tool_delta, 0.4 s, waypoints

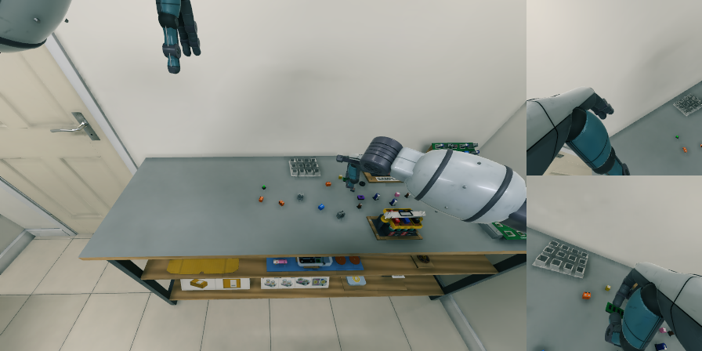R 344 547 528, 0 100 0, 34 0 94, 3, tips 24 40 133, 27 72 135, 9 55 78. L -168 95 466, 0 100 0, 2 0 -100, 119, tips 21 14 152, 30 -130 154, 6 -130 154. Base. Camera 648, 0 70 72, 100 0 0

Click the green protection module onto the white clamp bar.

R370442472501501477497t500503498i501497498m500500500 L500500500 B500500500
